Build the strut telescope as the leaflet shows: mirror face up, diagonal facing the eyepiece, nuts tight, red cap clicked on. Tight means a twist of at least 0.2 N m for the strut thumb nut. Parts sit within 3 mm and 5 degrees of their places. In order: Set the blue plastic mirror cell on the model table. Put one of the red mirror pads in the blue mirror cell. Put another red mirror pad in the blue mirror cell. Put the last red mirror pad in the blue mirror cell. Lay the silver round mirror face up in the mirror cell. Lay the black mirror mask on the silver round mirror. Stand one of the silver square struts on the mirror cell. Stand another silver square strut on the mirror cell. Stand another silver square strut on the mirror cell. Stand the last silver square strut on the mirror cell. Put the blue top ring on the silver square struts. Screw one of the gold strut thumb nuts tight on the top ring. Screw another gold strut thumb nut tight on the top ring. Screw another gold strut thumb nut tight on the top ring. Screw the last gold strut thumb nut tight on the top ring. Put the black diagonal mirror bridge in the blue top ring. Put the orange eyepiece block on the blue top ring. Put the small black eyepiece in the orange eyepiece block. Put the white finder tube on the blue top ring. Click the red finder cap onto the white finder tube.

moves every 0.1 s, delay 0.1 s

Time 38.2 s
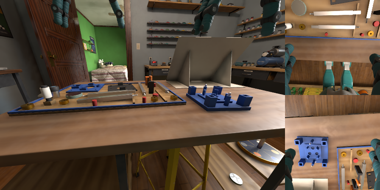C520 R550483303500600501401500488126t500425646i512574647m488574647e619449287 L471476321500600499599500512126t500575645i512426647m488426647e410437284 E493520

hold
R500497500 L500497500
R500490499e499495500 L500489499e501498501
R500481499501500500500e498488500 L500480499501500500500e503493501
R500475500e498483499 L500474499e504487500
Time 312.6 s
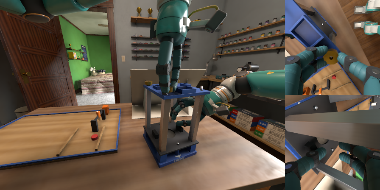C517 R531546327419558504442419503021t500481645i512519646m488519646e593503251 L512512303500600500447500415014t500516644i512485646m488485646e439465311 E519517

L499501501500559500500t500493497i500507498m500506498
L500501501500555500500t500501500i500499500m500499500e500500500
L500502501499535501500t500502500i500498500m500498500
Lt500502500i500497500m500497500
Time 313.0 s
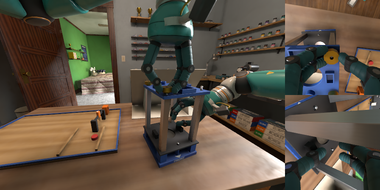C517 R531546327419558504442418503021t500481645i512519646m488519646e593503251 L512512303501600500401501485017t500518644i512484646m488484646e439466311 E519517

L500501500500502500500t500502500i500497500m500497500
hold
hold
Lt500499500
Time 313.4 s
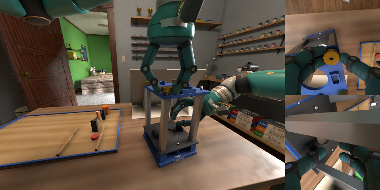C517 R531546327419558504442418503021t500481645i512519646m488519646e593503251 L512513303500600500400500497023t500520644i512481646m488481646e439466311 E519517

Rt500491502 L500499501500495500500
L500495501500475500500
L500491500500453500500t500501500i500499500m500499500
L501493499500443500500
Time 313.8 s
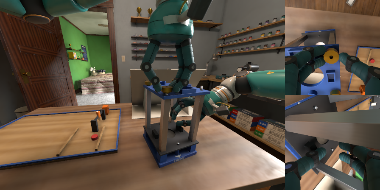C517 R531546327419558504442418503022t500480645i512519646m488519646e593503251 L512511303500600500404500471022t500520644i512480646m488480646e439466311 E519517

Rt500492502 L501498499500441500500t500502500i500499500
L501500500500440500500i500499500m500499500
L501500500500440500500t500502501
L501500501500440500500t500502501i500499500m500499500
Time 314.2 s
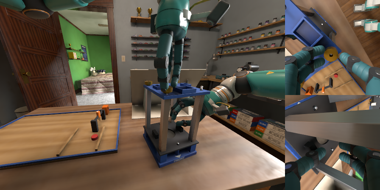C517 R531546327419558504442418503022t500480645i512519646m488519646e593503251 L512510303500600500462500408025t500521644i512479646m488479646e439463311 E519517

L501501501500440500500e499493499
L501501501500440500500
L501500501500441499500
L501500501500441499500
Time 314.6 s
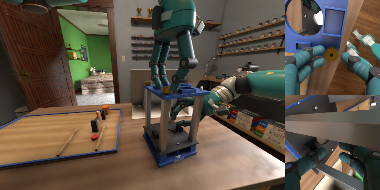C517 R533546328419558503442418502022t500480645i512519646m488519646e595503254 L515511304499600499550500413028t500523645i512478646m488479646e441461311 E519517

L501500501500441500500
L501500501500440500500
L501500501500441500500
L500500502500441500500e499491499
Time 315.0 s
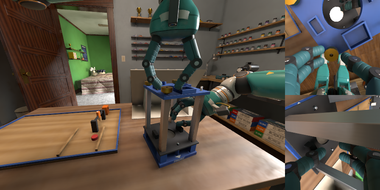C517 R533546328418558503442418502022t500480645i512519646m488519646e595503254 L515510305500600499600500495028t500523645i512478646m488478646e441459311 E519517

Rt500493502 L500500502500440500500
L500500501500440500500
L500500501500440500500
L499501501500440500500
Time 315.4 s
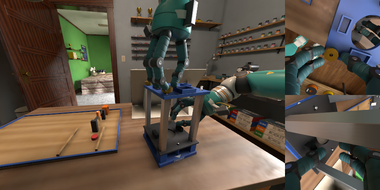C517 R531546327419558504442418503022t500480645i512519646m488519646e593503251 L513510304500600499576501565028t500523645i512478646m488478646e439456310 E519517

L499501501500441499500
L499500501500441500500
L499500501500440500500e498490498
L499504500500441500500
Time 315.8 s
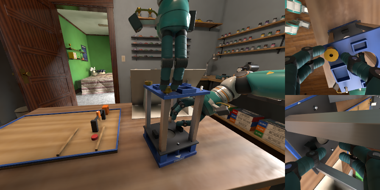C517 R531546327419558504442418503022t500480645i512519646m488519646e593503251 L513510304500600499497501600028t500523645i512478646m488478646e438453310 E519517

L499508500500440500500
L499506500500440500500
L499502499500445500500t500496500i500504500m500503500
Rt500492502 L500501499500465499500t500495500m500504500
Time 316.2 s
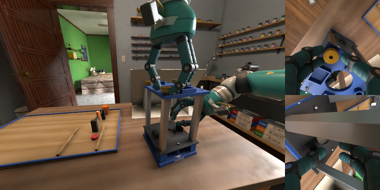C517 R531546327419558504442418503021t500480645i512519646m488519646e593503251 L512512304500600500421500561028t500523645i512478646m488478646e438451309 E519517

Lt500495500i500504500
Lt500499500i500501500m500501500
L500500501t500490496i500508497m500507498
Lt500479490i500516493m500515494
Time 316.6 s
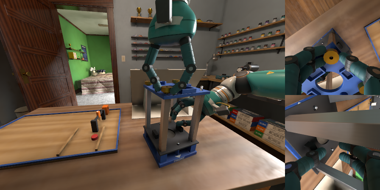C517 R531546327419558504442418503022t500480645i512519646m488519646e593503251 L512512303500600500410500543021t500519646i512481647m488481646e438450309 E519517

L500500501499504500500t500475487i500520492m500519492
L500500501500524500500t500478489m500517493
L501499501500547500500
L501500501500557501500
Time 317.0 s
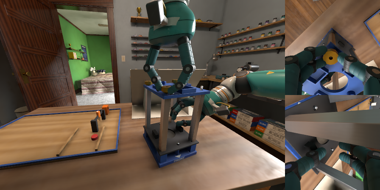C517 R531546327419558504442418503022t500480645i512519646m488519646e593503251 L512512304500600500424501564016t500516644i512483645m488484645e437450309 E519517

L501500501500559500500
L501500500500560500500t500479490m500516494e501504501
L501500500500559500500i500517493
L502499500500559500500
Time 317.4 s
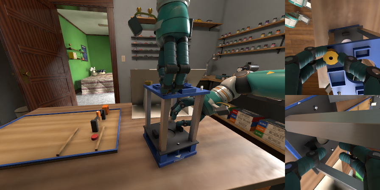C517 R531546327419558504442418503022t500480645i512519646m488519646e593503251 L513512304500600499501501600015t500516644i512483645m488484645e438454310 E519517

L502500500500561500500i500517494
L501500500501560500500
L501500499500560500500
L501500499500559500500t500480491m500515494
